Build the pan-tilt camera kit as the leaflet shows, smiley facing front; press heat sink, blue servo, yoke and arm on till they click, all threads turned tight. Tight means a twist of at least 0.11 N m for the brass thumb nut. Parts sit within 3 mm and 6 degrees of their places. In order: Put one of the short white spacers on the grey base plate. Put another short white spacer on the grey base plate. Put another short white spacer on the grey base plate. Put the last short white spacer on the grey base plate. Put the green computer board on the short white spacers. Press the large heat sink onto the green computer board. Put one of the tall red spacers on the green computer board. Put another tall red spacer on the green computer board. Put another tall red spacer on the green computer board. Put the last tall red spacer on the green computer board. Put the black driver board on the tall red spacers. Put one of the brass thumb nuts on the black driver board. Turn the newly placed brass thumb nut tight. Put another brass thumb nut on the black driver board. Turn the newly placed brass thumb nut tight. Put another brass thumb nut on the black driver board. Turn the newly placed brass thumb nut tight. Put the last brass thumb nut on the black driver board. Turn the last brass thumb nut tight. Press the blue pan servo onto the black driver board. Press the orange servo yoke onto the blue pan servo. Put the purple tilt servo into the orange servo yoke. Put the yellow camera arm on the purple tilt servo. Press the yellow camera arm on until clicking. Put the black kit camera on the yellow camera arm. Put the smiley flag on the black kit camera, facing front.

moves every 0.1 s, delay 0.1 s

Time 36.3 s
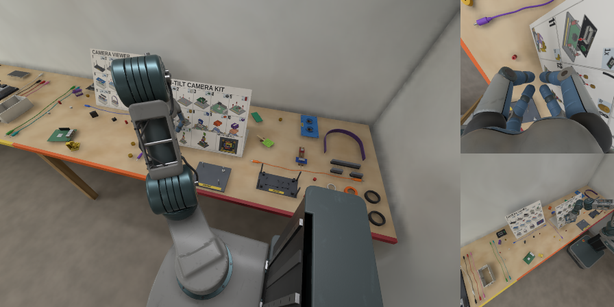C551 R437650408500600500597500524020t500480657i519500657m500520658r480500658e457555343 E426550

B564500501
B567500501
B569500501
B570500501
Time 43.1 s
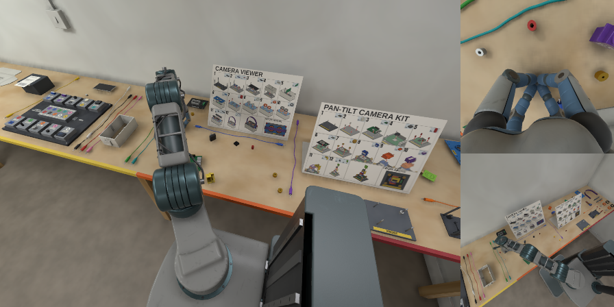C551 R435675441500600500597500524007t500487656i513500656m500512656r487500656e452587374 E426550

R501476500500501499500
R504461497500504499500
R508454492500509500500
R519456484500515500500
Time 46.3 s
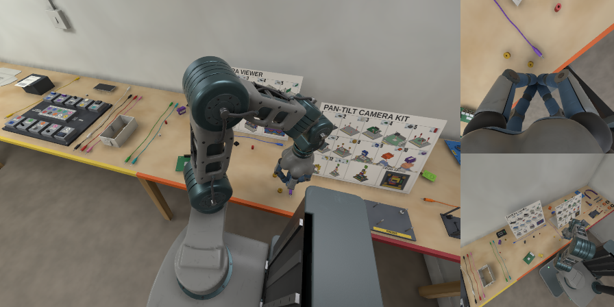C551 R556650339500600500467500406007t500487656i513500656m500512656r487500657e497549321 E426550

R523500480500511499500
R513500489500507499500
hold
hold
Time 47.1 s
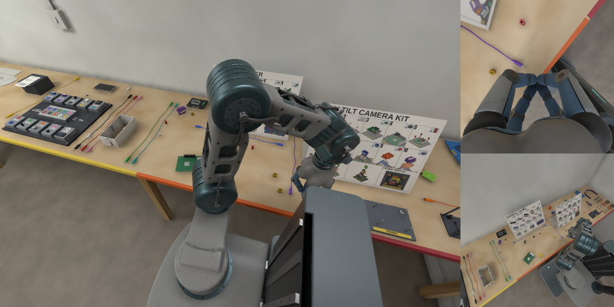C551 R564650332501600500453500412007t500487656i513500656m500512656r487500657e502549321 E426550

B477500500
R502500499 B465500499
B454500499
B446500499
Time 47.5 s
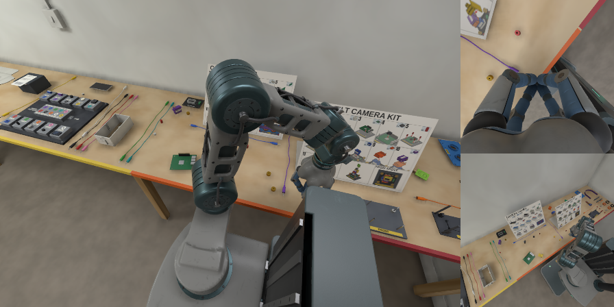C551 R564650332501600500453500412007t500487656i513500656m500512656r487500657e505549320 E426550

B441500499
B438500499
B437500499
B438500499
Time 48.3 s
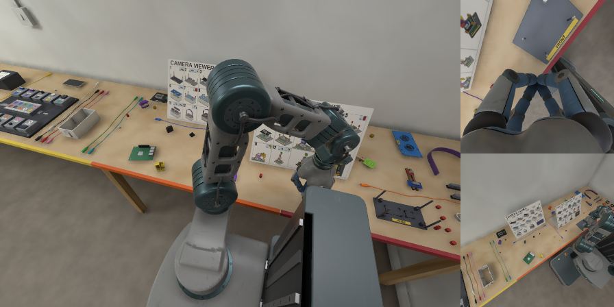C551 R564650332500600500453500411007t500487656i513500656m500512656r487500657e504549320 E426550

B481500500
hold
hold
hold
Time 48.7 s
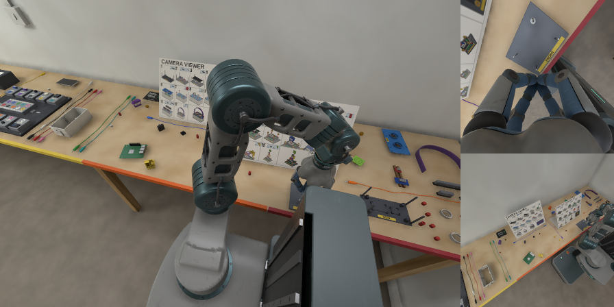C551 R564650332500600500453500411007t500487656i513500656m500512656r487500657e502549321 E426550

hold
hold
hold
R500510500
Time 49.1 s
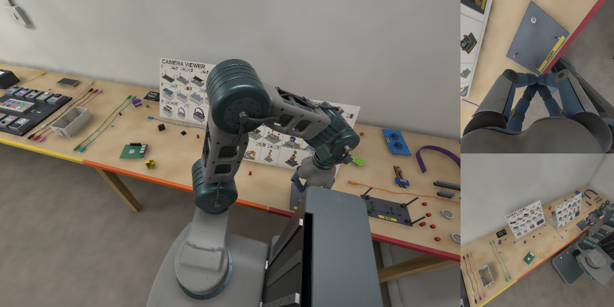C551 R564650332501600500453500411007t500487656i513500656m500512656r487500657e502549321 E426550

R500520500
R500524500
R499520500
R499512500500500500500
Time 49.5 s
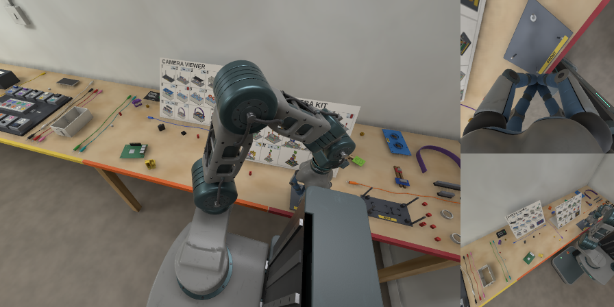C551 R564657332500600500453500411007t500487656i513500656m500512656r487500657e507550322 E426550

hold
hold
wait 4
R501501500
R501503500
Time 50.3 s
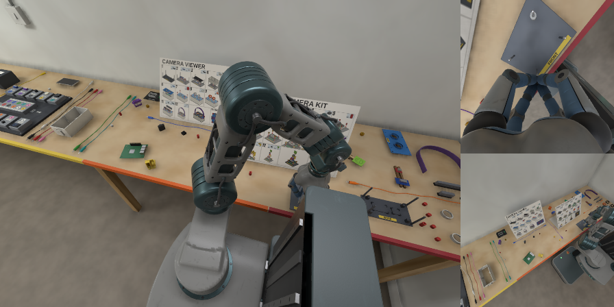C551 R564659332500600500453500411007t500487656i513500656m500512656r487500657e507551322 E426550

R501504500
R501504500
R501504501
R502505501
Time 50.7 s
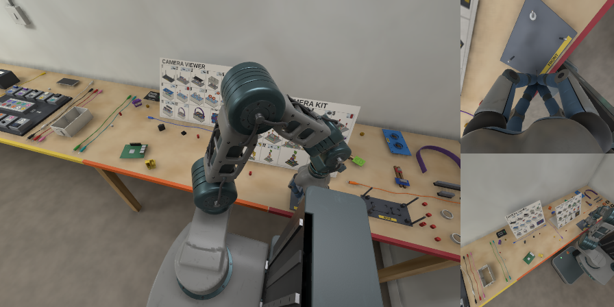C551 R565661332500600500453500411007t500487656i513500656m500512656r487500657e509551322 E426550

R501505500
R500505500
R500505500
R500505500
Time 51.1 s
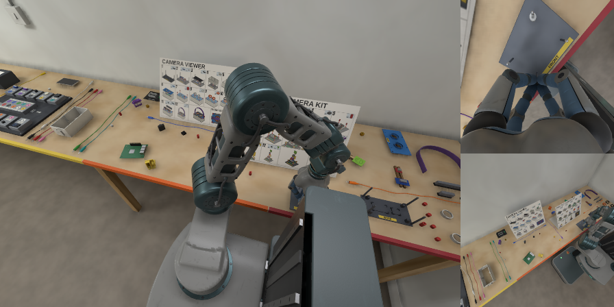C551 R565663333500600500453500411007t500487656i513500656m500512656r487500657e511552322 E426550

R500505500
R500505500i493499496r508499496
R500505500
R500505500
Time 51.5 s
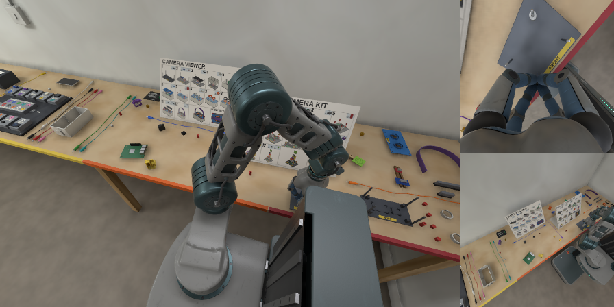C551 R565665332500600500453500412007t500487656i513500656m500512656r487500657e512552323 E426550

R500505500
R500504500
R500504500
R500505500
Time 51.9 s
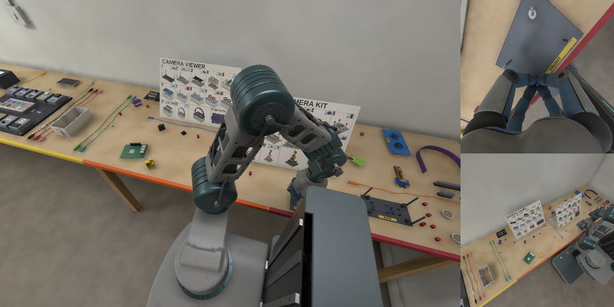C551 R565667332500600500453500411007t500487656i513500656m500512656r487500657e513553323 E426550

R500506500
R500505500
R500505500
R500505500
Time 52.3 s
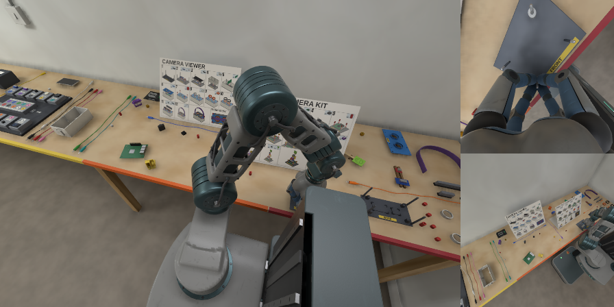C551 R565669332500600500453500411007t500487656i513500656m500512656r487500657e515553323 E426550

R500505500
R500505500
R500505500
R500505500
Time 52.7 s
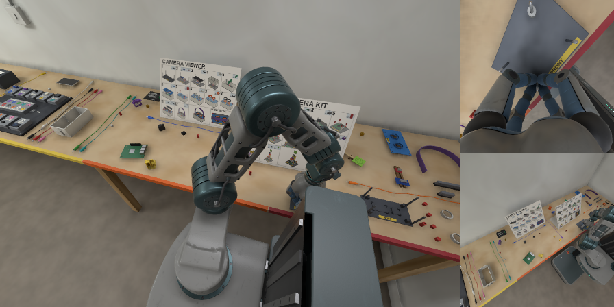C551 R565672332500600500453500411007t500487656i513500656m500512656r487500657e516554323 E426550

R500505500
R500505500
R500504500
R500500500
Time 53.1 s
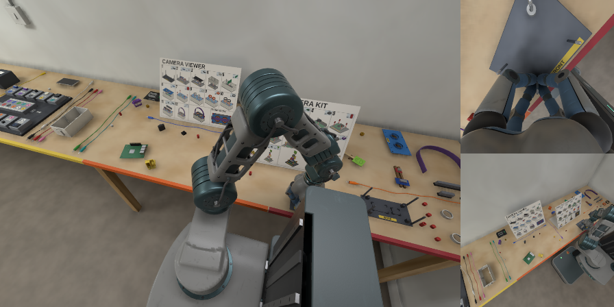C550 R565673333500600500453500411007t500487656i513500656m500512656r488500656e517555324 E426550

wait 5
Rt500502499i495500497m500495497r505500497
Rt500501499i499500499m500499499r502500499
Rt500499500i501500500m500501500r499500500
Rt500497500i503500500m500503500r497500500
Rt500496500i503500500m500504500r496500500
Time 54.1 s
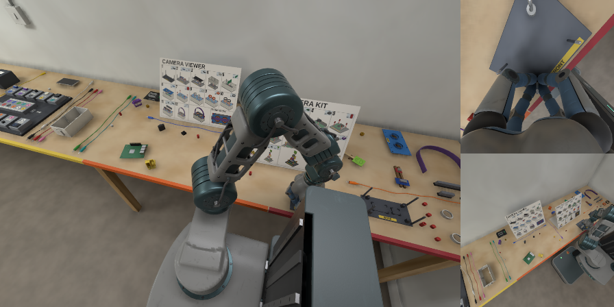C551 R565673332500600500453500411010t500485656i515500656m500514657r486500657e517555324 E426550

Ri503500500m500503500
hold
Ri501500500
R500499500
R500494500
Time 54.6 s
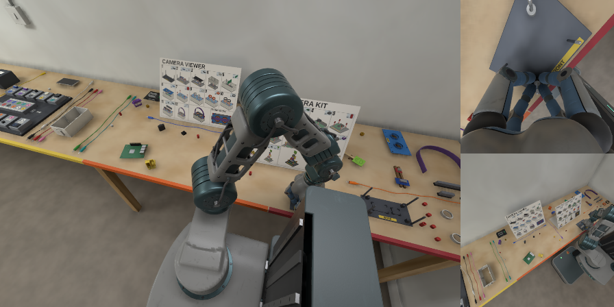C551 R565673332500600500453500411016t500482656i518500656m500517656r483500656e517555324 E426550

R500488500i501500500m500502500r498500500
R500482500t500499501i501500501m500502501r498500501
R501478500i502500501m500502501r498500501
R501477500t500499501m500502501r498500501
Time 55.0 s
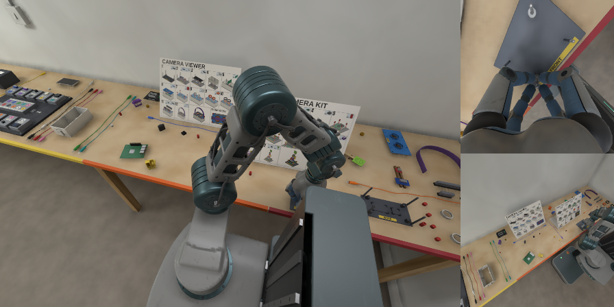C551 R565666332500600500453500411018t500481657i519500657m500519657r481500657e512552323 E426550

R500479500t500499500
R500488500
R500496500
R500500500500500501500
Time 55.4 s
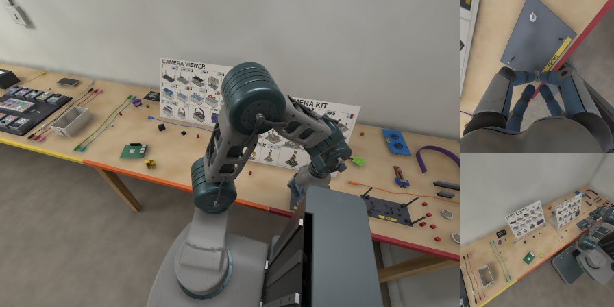C551 R565661332500600500453500411020t500480657i519500657m500520657r480500657e509551322 E426550

hold
hold
R498494502500497500500
R494484505500491500500
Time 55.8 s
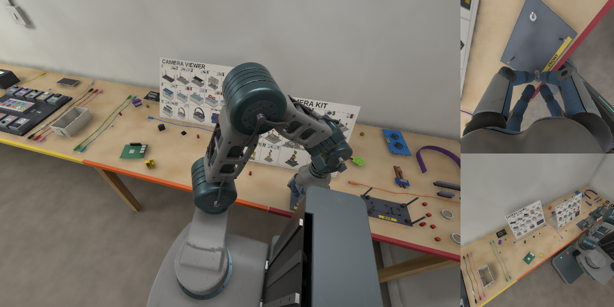C551 R565660333500600500455500411020t500480657i519500657m500520657r480500657e508551322 E426550

R485477513500485500500
R474477522500481500500
R466483529500478500500
R462490532500476500500
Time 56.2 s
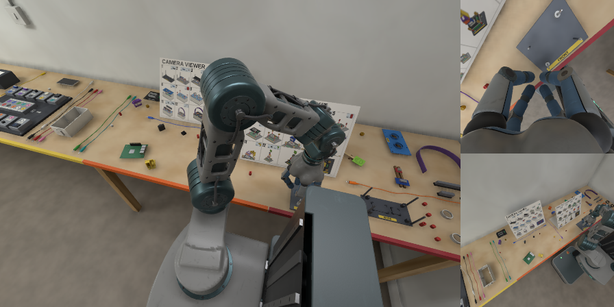C551 R557652339500600500475500403020t500480657i519500657m500520657r480500657e500549322 E426550

R460496534500475500500
R459499535500475501500
R459500535501475501500
R460500534501475500500
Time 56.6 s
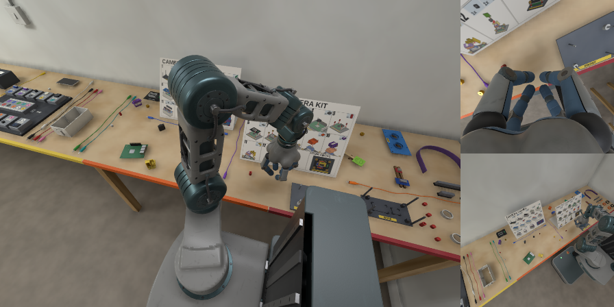C551 R540650354500600500511500401020t500480657i519500657m500520657r480500657e487548323 E426550

R459499534500475500500
R459499535500476500500
R460500535500476501500
R460500535501475501500
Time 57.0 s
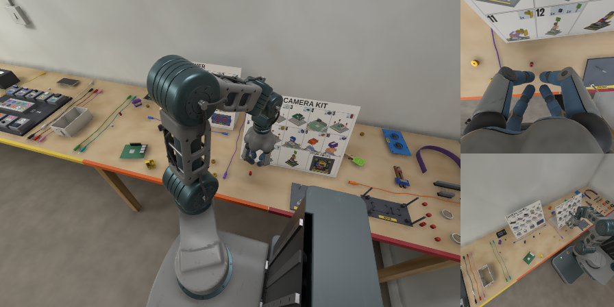C551 R521650370500600500550500413020t500480657i519500657m500520657r480500657e479548325 E426550

R459500535501475500500
R459500535501476500500
R459500534500476500500
R460500534500475500500
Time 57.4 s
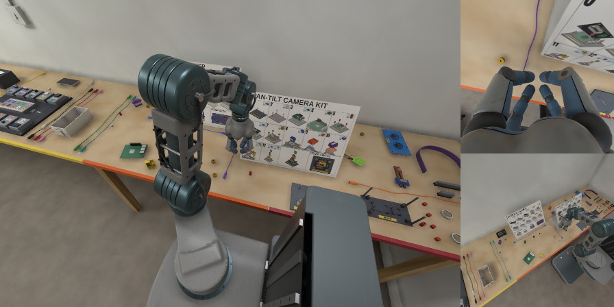C551 R504650385500600500577500436020t500480657i519500657m500520657r480500657e474549330 E426550

R462500533501476500500
R464500531501478501500
R470499526500482501500
R475500521500485500500
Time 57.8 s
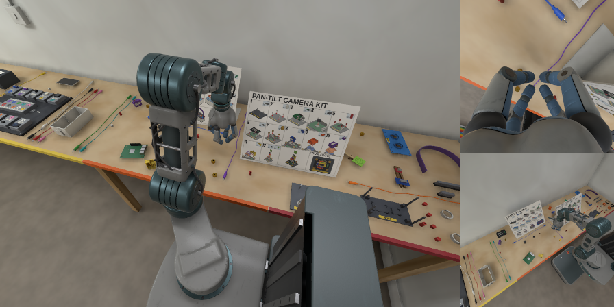C551 R489650398500600500593500464020t500480657i519500657m500520657r480500657e471551336 E426550

R484500514501490500500
R493500506
hold
hold
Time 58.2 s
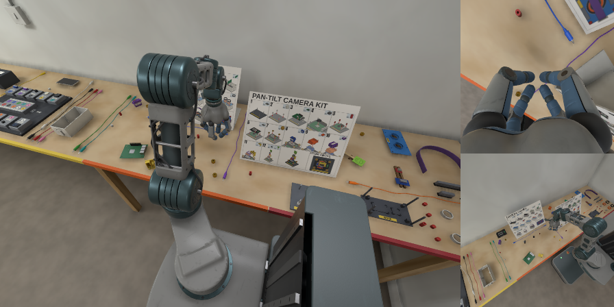C551 R485650402500600500596500472020t500480657i519500657m500520657r480500657e470552339 E426550

hold
hold
B504500500
B511500500
B519500500
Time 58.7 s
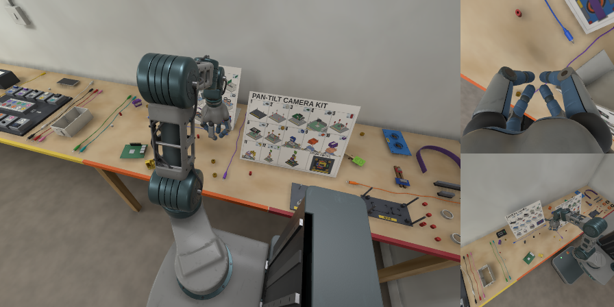C550 R485650402500600501596500472020t500480657i519500657m500520657r480500657e470552339 E426550

B527500500
B534500500
B540500501
B546500501
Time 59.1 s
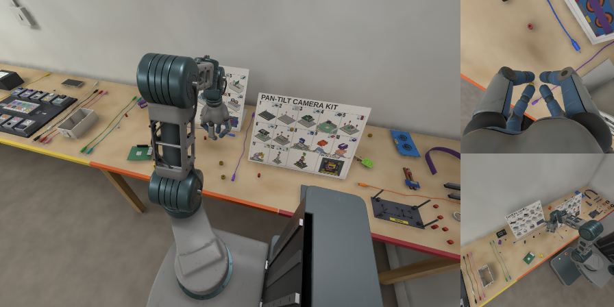C551 R485650402500600501596500472020t500480657i519500657m500520657r480500657e468552339 E426550

B551500500
B556500500
B561500500
B565500501
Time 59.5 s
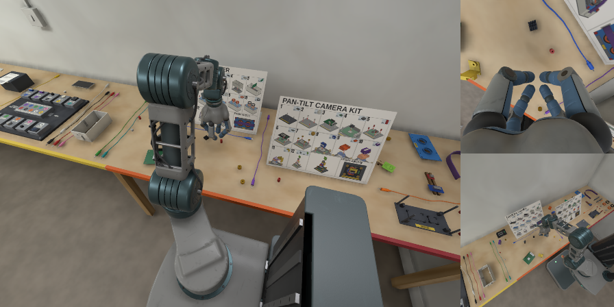C551 R485650402500600501596500472020t500480657i519500657m500520657r480500657e467552339 E426550

B567500500
B569500500
B570500500
B571500501
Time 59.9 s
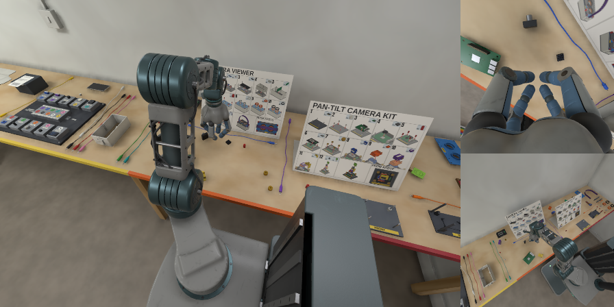C551 R485650402500600501596500472020t500480657i519500657m500520657r480500657e470552338 E426550

B570500501
B569500500
B567500500
B564500500
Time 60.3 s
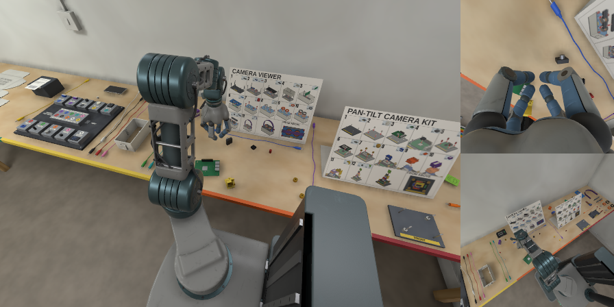C551 R485650402500600501596500472020t500480657i519500657m500520657r480500657e467552339 E426550

B560500500
B556500500
B551500500
B546500500
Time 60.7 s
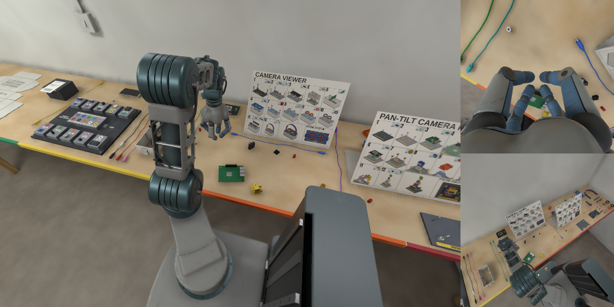C551 R485650402500600501596500472020t500480657i519500657m500520657r480500657e468552339 E426550

B540500500
B533500500
B526500500
B519500500
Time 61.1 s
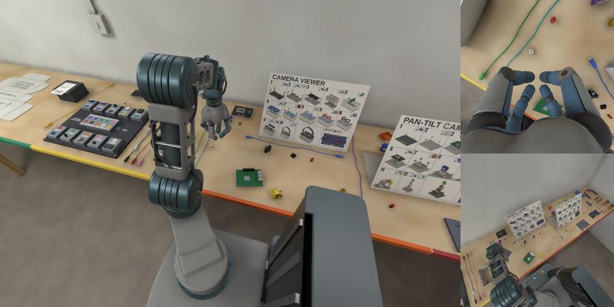C551 R485650402500600501596500472020t500480657i519500657m500520657r480500657e469552339 E426550

B511500500
hold
hold
hold
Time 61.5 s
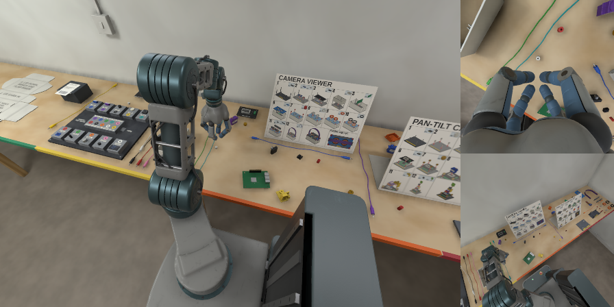C551 R485650402500600501596500472020t500480657i519500657m500520657r480500657e470552338 E426550

hold
hold
hold
R499505501500507500500
